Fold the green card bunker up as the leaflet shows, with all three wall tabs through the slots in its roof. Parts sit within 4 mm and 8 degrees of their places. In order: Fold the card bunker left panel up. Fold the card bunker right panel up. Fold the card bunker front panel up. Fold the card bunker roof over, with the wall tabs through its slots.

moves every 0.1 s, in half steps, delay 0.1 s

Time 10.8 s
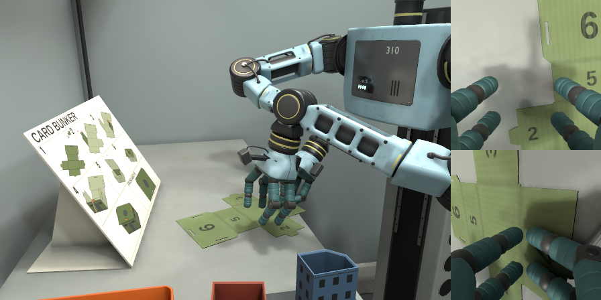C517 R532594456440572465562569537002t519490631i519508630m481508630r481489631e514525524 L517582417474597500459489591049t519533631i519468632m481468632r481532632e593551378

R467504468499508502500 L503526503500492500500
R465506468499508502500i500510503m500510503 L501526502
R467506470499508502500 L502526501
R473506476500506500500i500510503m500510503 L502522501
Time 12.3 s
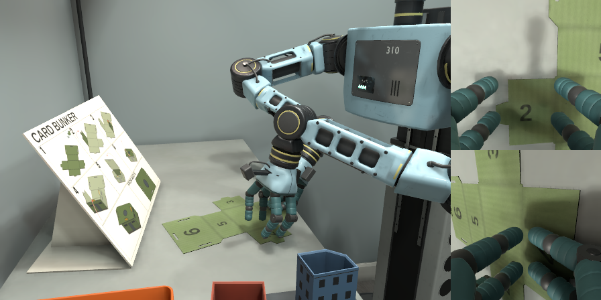C517 R525594449438572468564569533003t519490631i519510631m481510631r481489631e515526521 L518590418474597498455489589049t519533631i519468632m481468632r481532632e595554379

L504522501500498500500
R498508499m500511503 L501516504
Ri500511503 L498508506
Rm500512503 L495504509
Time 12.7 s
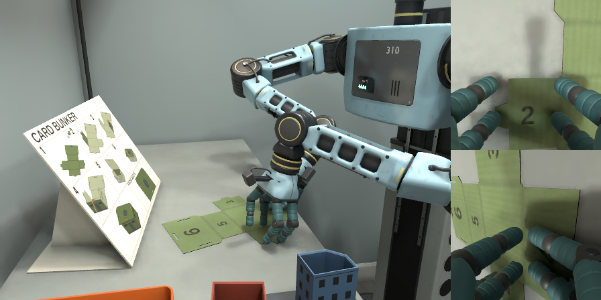C517 R525594449438572468564570533004t519490631i519510631m481510631r481489631e515526521 L518593418474597498454490588049t519533631i519468632m481468631r481532632e596555379

L495502509
L496496507
Ri500512503 L496486505
Rm500512503 L496474505m500503499
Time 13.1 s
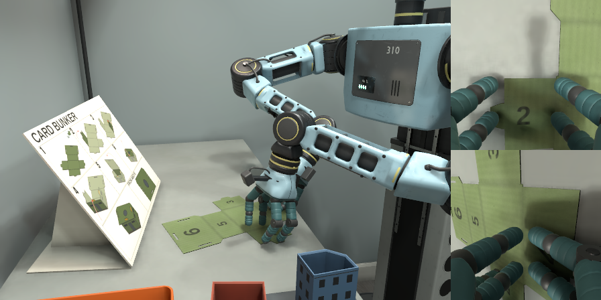C517 R525594449438572469564570533004t519490631i519510631m481510631r481489631e515526521 L518593419474597498454490588049t519533631i519468632m481466631r481532632e595555380

L496462507
L494454513m500504499
L493450519m500505499
Rm500512503 L489450526m500506499
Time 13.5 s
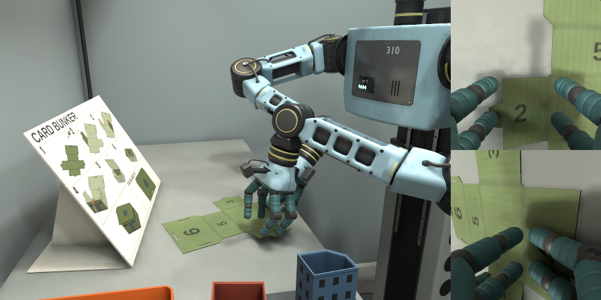C517 R525594449438572469564570533004t519490631i519510631m481510631r481489631e515526521 L517588420474597498454490588049t519533631i519468632m481465631r481532632e593553380

L485454531e463474506
L484462535m500507500e462474510
L485470533m500508500
L494482513
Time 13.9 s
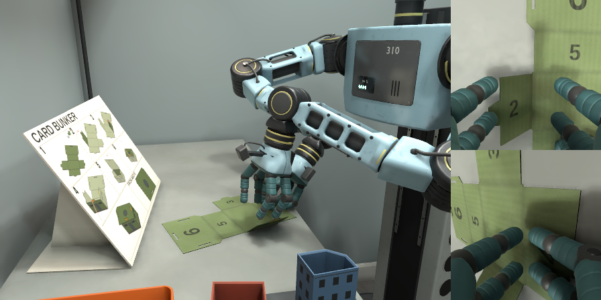C517 R525594449438572469564570533004t519490631i519510631m481510631r481489631e515526521 L515581424474597498454490588049t519533631i519468632m481464631r481532632e588550381

L505496491m500509500
L517516467
L523530455m500506499
Rm500512504 L526546453
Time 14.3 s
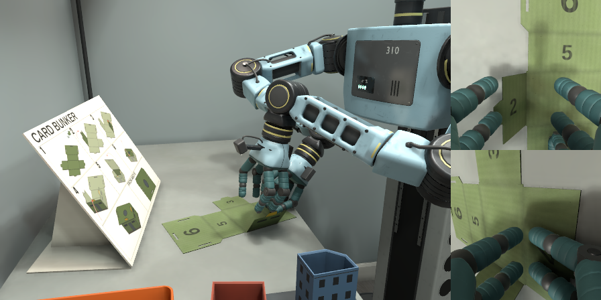C517 R525594449438572469564570532004t519490631i519510631m481510631r481489631e515526521 L515579424474597498454490588049t519533631i519468632m481470631r481532632e587549381

L522554458m500498500
L516556471m500495500
L509550482m500495501
Ri500512504 L505536491
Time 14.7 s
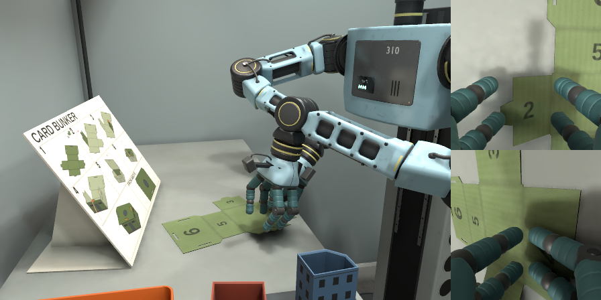C517 R525594449438572469564570532004t519490631i519510631m481510631r481489631e515526521 L519587417474597498454489588049t519533631i519468632m481471631r481532632e595550376

Rm500513504
Lm500499500
hold
hold
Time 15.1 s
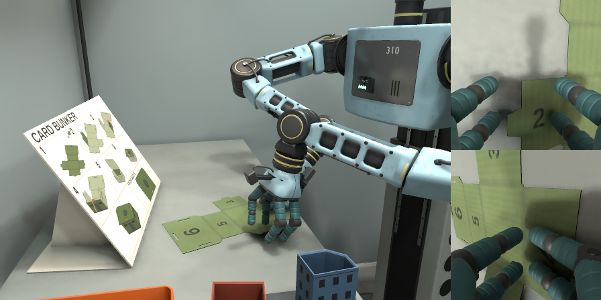C517 R525594449438572469564570532004t519490631i519510631m481510631r481489631e515526521 L519591416474597498454489588049t519533631i519468632m481468631r481532632e596551376

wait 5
L498506501
L496510505
L495508511
L493502517
